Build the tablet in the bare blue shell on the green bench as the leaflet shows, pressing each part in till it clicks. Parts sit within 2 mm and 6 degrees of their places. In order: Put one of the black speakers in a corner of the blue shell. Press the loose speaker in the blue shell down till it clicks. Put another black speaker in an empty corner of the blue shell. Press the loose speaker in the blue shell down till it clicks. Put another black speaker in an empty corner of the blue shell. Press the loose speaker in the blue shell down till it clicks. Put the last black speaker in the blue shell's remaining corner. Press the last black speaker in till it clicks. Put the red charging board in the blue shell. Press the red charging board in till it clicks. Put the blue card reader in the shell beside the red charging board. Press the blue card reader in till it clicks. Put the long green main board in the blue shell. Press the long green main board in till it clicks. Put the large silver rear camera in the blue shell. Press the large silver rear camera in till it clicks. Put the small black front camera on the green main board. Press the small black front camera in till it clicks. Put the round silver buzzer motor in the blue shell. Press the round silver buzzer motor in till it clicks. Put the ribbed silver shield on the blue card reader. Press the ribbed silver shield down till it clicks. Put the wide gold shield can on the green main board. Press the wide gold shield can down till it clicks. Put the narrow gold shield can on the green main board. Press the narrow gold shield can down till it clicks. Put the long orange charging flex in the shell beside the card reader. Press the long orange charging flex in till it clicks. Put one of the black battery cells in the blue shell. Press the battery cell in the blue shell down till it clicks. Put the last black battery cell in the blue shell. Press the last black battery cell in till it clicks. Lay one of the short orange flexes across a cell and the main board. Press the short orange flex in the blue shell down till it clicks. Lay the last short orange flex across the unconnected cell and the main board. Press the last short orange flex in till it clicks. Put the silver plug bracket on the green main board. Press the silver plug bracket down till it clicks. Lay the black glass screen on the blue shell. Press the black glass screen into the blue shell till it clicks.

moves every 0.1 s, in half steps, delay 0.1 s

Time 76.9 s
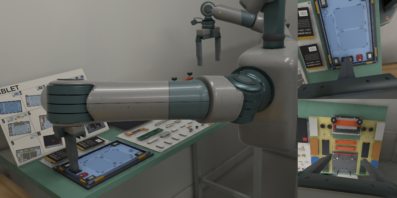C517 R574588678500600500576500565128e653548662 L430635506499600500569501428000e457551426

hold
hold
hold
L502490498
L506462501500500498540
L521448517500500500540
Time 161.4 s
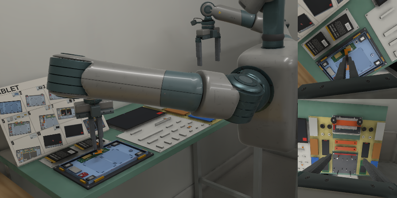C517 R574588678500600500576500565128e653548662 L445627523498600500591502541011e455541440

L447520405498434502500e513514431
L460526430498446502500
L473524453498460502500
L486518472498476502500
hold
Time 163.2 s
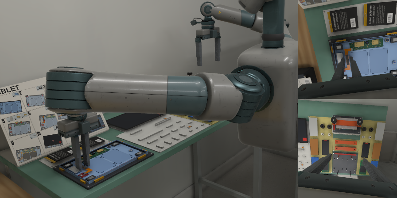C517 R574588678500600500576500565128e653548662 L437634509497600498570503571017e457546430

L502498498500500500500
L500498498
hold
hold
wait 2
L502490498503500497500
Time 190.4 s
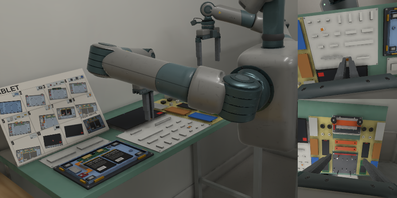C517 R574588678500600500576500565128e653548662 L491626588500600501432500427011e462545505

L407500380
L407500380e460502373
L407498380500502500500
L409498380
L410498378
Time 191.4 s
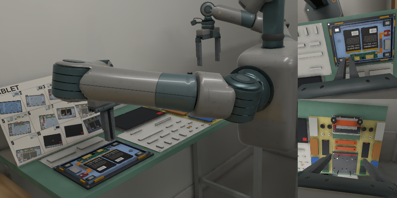C517 R574588678500600500576500565128e653548662 L453626540500600500430500428011e452548453

L432512410e507518422
L444524427
L460526446
L475524464
L486514479
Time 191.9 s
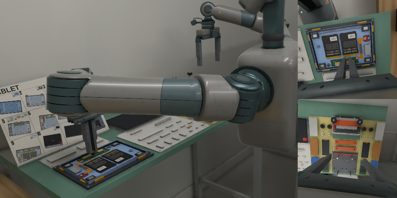C517 R574588678500600500576500565128e653548662 L441630525501600501430501429011e453551440

hold
L499502496
hold
hold
hold
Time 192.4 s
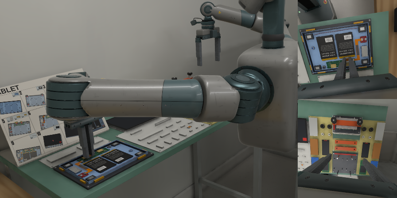C517 R574588678500600500576500565128e653548662 L440631523500600500430500429011e453552439

hold
hold
hold
L502498500
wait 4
L500508498
L500516498
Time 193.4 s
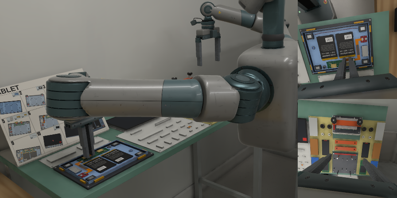C517 R574588678500600500576500565128e653548662 L440632523500600500430500429011e453552440

L500518498
L500514498
hold
L501502496500500500510
L500500498500500500506
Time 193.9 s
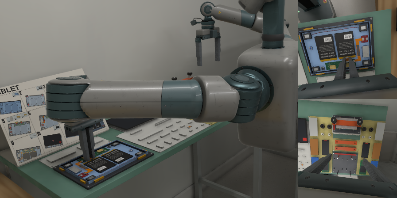C517 R574588678500600500576500565128e653548662 L440634523500600500430500429021e453553440

hold
hold
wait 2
L503490497
L503482497500500500483
L503482497
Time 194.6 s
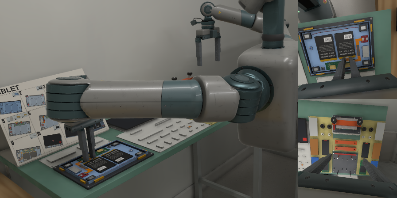C517 R574588678500600500576500565128e653548662 L440634523500600500430500429000e453553440

hold
hold
hold
L500504498
L500512498
L500522498
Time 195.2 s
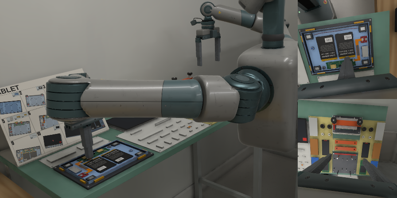C517 R574588678500600500576500565128e653548662 L440633523500600500430500429000e453553440

L500526498
L500522498
hold
hold
hold
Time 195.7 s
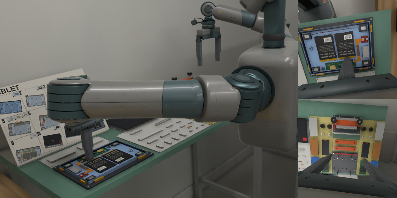C517 R574588678500600500576500565128e653548662 L440634523500600500430500429000e453554440

L502490498
L506464501500500500535e503476505
L519450508
L535446520
L562462536500498500500
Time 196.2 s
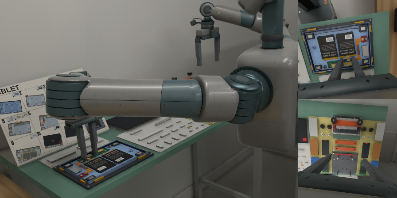C517 R574588678500600500576500565128e653548662 L442629525500600500430500429035e453550441

L581480550500496500500
L599492564
L611496573500496500500e492484582
L620498577500496498500e495482597
L624498578500496498500e498480602
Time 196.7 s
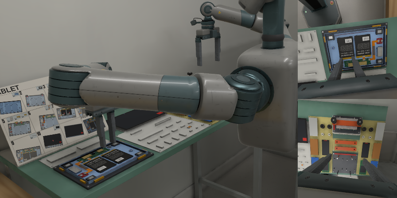C517 R574588678500600500576500565128e653548662 L461626538499600500432499427035e452546454

L624498578500496498500e503484609
L622498578502496500500e508486614
L622500578502496500500e513488619
L622500578502496498500e519486621
L622500578500496498500
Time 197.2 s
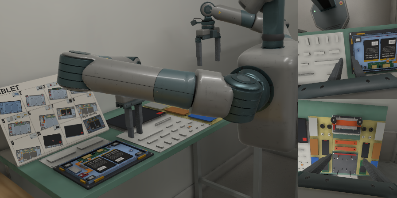C517 R574588679500600500576500565128e653548662 L486626554499600500434499425035e454543477

L622498578500496498500
L622498578500496498500
L622498578
L622498578502496498500e556494629
L622498578502496500500
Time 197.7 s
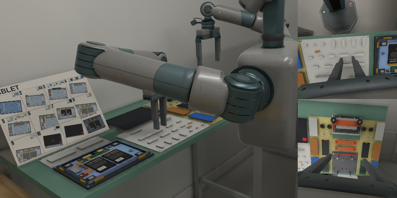C517 R574588679500600500576500565128e653548662 L510627570500600499436499423035e462541503

L617498574502496500500
L608500568502496498500
L592506557500496498500
L574514545500496498500
L552518532
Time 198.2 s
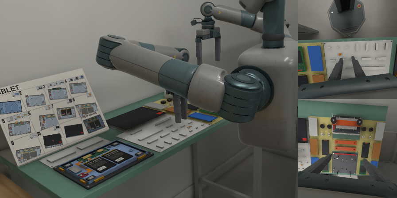C517 R574588679500600500576500565128e653548662 L531627584500600499438499421035e474541524

L535518520
L519512508
L510506502
L504500499502500500500
hold
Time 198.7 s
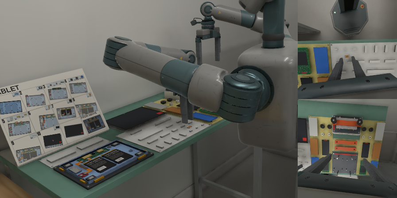C517 R574588678500600500576500565128e653548662 L535630587500600500439500421035e477543528

hold
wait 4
L499500496
hold
hold
hold
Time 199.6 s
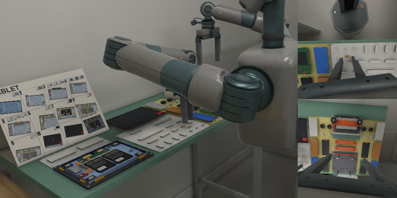C517 R574588678500600500576500565128e653548662 L535630587500600500439500421035e477543528

hold
L506512493e503504505
L508526490e503510507
L508532490
L506530493
L503520495
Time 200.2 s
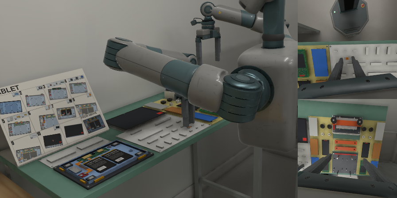C517 R574588678500600500576500565128e653548662 L536635586500600500439500421035e477544529

L501512496
hold
L500502498
hold
L500500498500502500476
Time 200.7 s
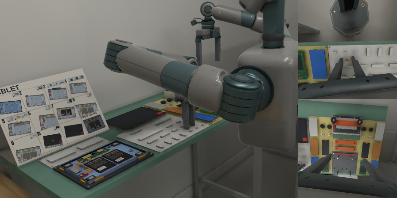C517 R574588678500600500576500565128e653548662 L536636585500600500439500421035e477545529

hold
hold
hold
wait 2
L501470496
L495446493500496500500
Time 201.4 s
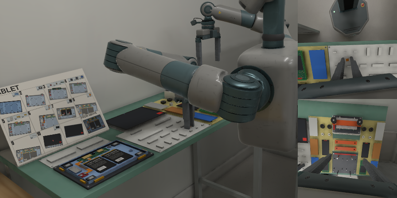C517 R574588679500600500576500565128e653548662 L536636585500600500438500422022e477545529

L481436486500486500500
L461446473500474500500
L430466456500462500500
L402484440500452500500
L386494430500446500500e437488394
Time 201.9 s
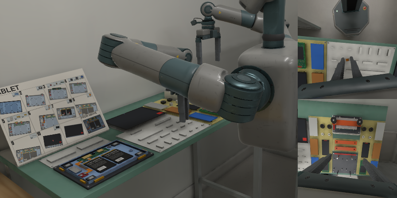C517 R574588679500600500576500565128e653548662 L527627580500600500453500411022e471539519

L379498425500442500500e439492386
L379498425500442500500e445492384
L377498424500442500500
L377498424500442500500
L377498424498442500500
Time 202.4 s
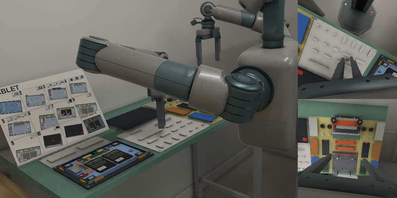C517 R574588678500600500576500565128e653548662 L502627566500600501492501400022e459538494

L377498424498444502500
L377498424498444502500e475504388
L378498422500442502500e481504389
L377498424500442502500e486504395
L377498424500442500500e489510399
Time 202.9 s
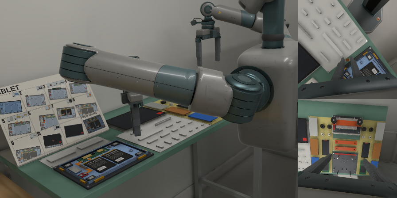C517 R574588678500600500576500565128e653548662 L477626551500600500532500405022e454539471

L379500427500444500500e493512408
L394512434500444502500
L412522444500446502500
L437526460500456502500
L459524473500468502500
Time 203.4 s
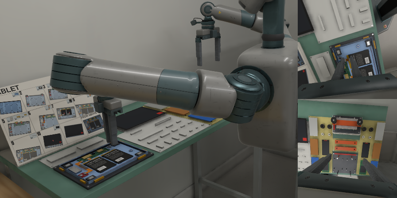C517 R574588678500600500576500565128e653548662 L457629539500600500565500424022e453542456

L477516483500480502500
hold
hold
hold
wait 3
L500508498
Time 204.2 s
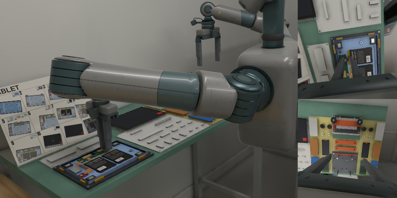C517 R574588678500600500576500565128e653548662 L454631537500600500571500430022e453543454

L500514498
L500516498
L500512498
hold
L502502498500500498510
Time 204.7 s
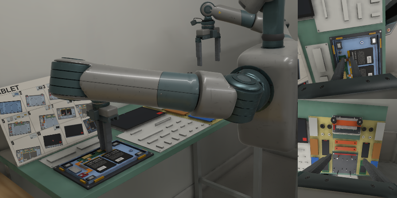C517 R574588678500600500576500565128e653548662 L454634537500600500571500430022e452545454

L502500498500500500506
L500498498
hold
L500498498
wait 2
L500490498
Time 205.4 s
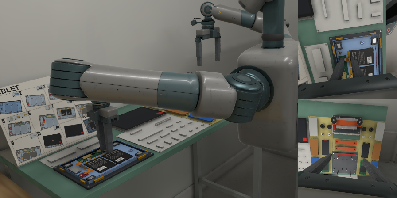C517 R574588678500600500576500565128e653548662 L454634537500600500571500430028e452545454

L500484498500500498472
L500484498
hold
hold
hold
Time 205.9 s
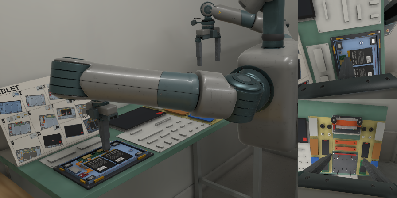C517 R574588678500600500576500565128e653548662 L454632537501600500571499430000e452544454

L500506498
L500514498
L500524498
L500528498
L500522498
hold
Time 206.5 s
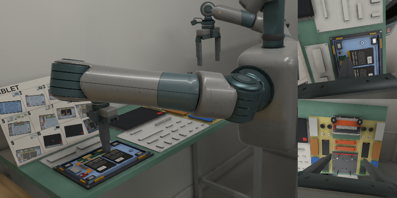C517 R574588678500600500576500565128e653548662 L454634537500600500571500430000e452546455

hold
L503518497500500500500
hold
hold
hold
L502490498e502490500
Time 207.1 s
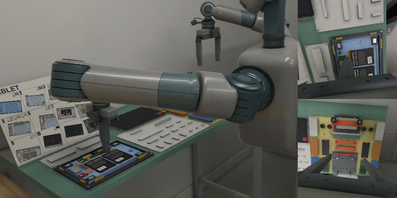C517 R574588678500600500576500565128e653548662 L454634537500600500571500430000e452546455

L505464503500500498519e505476503
L519448518
L535444538
L558462564
L574480585
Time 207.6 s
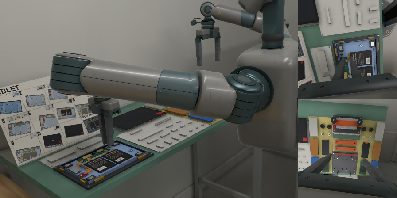C517 R574588678500600500576500565128e653548662 L458627542500600500571500430019e453541459

L584494602500502500500e510484617
L589498607
L593498608
L593498608
L593498608
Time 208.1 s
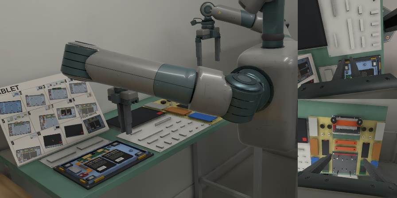C517 R574588679500600500576500565128e653548662 L475626564500600499571499429019e456538484

L591498608e540496627
L593500608
L593498608
L593498608
L590498605
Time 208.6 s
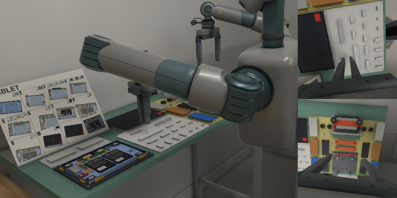C517 R574588679500600500576500565128e653548662 L494626586500600499571499429019e465538509

L582500595
L570502583
L553510558
L535516538
L518514520
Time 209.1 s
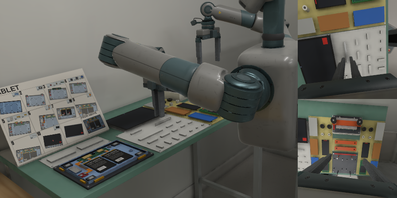C517 R574588679500600500576500565128e653548662 L507628602500600499571499429019e475541525

hold
hold
hold
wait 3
L506510501e508504510
L511522506
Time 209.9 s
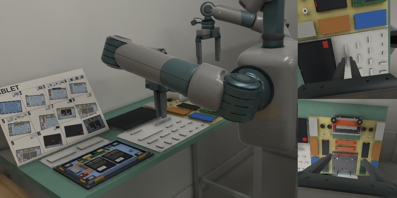C517 R574588678500600500576500565128e653548662 L508629604500600500571500429019e476541527

L511528506
L505524503
L502516498
L500510498
hold
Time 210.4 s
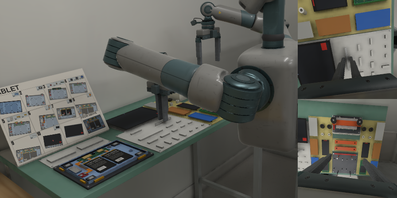C517 R574588679500600500576500565128e653548662 L509634605500600500571500429019e477544529

L500502498
hold
L501498496500500500481
hold
hold
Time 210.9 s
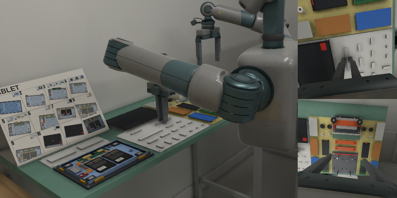C517 R574588678500600500576500565128e653548662 L509635605500600500571500429006e477544529

L500498498
hold
hold
L499478496
L495460493
L484450480502500502500
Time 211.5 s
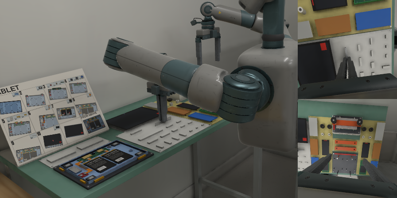C517 R574588679500600500576500565128e653548662 L509632605500600500571500429006e477542528

L470456461
L447470433502500502500
L425482410502500502500
L412492395503500503500
L407496390e437492384
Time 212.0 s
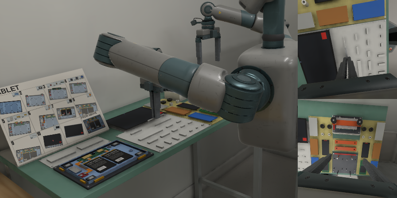C517 R574588678500600500576500565128e653548662 L498627592498600502571502429006e468538514

L406498388e444492381
L406498388502500502500
L406500388
L406500388502498502500
L406498388502498502500e466506372
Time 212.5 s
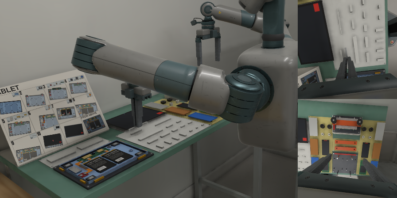C517 R574588678500600500576500565128e653548662 L479626570497600504571505429006e458537488

L406498388503498505500e474506374
L406498388e480508373
L406498388501500504500e486512374
L406500388502500502500e492516376
L409500390502500502500e497518381
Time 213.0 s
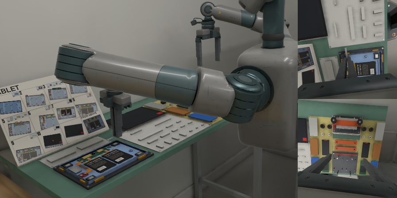C517 R574588678500600500576500565128e653548662 L460626548495600506571508430006e454539462

L419510403503500503500e500522396
L432520418
L451526440501500504500
L468526460
L484518478
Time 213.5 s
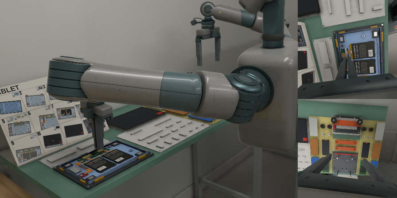C517 R574588678500600500576500565128e653548662 L446631532493600507571510430006e454543445

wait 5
L500498498
hold
hold
L500508498
L500516498
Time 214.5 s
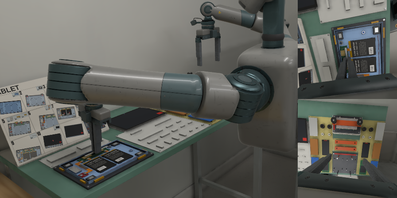C517 R574588678500600500576500565128e653548662 L445632532493599507571510430006e454544444

L500518498
L500512498502500500500
hold
L500502498502500500510
L500500498500500500506
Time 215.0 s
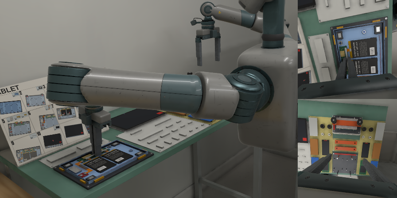C517 R574588678500600500576500565128e653548662 L445634532493599507571510430016e453545444

L500500498
hold
hold
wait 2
L500490498493500492500
L500482498487500485488
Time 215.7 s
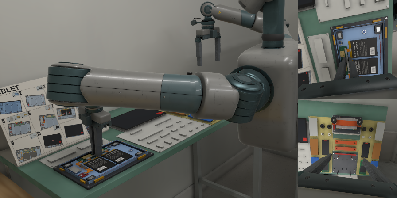C517 R574588678500600500576500565128e653548662 L445634531493600506571509430012e453545445

L500480498487500485500
hold
hold
hold
L501506496
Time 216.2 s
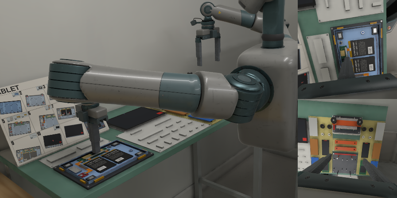C517 R574588678500600500576500565128e653548662 L445632532500600501571500430000e453544448

L500514498
L500524498
L500528498
L502524498
hold
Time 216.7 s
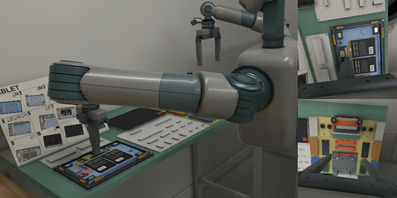C517 R574588678500600500576500565128e653548662 L445634532499600501571501430000e453546449

hold
hold
R480508489500500500460 L502492498
R460518479500498502460 L503466503498502498540e505478507
R430534466498498502460 L506452520500514500540
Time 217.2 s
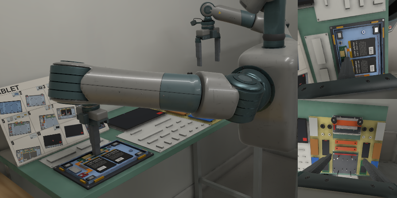C517 R570590677500600500576500565088e651548662 L445632532500600500571500429031e453545449

R410544454497498503462 L510446541502530500540
R395552447497498503500 L514462568503548503520
R385558445497496503500 L517480594503560503500
R381560444497496503500e404494510 L519494611503568503500
R381560444 L520498617504570501500
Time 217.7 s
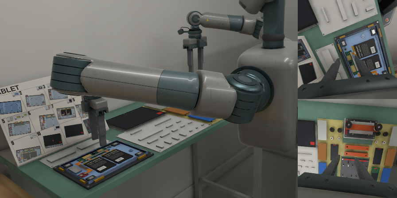C517 R551600668499600498575503567060e636547665 L448627546499600502546502411060e453542461

R383560444497498505500 L521498619506570501500
R386560443499498506500 L523498620506570501500e508514606
R384558442499496506500 L523498620508570502500e513512611
R384558442497496505500 L523498620506570501500e517518610
R383560444 L521498619506570499500e521524611
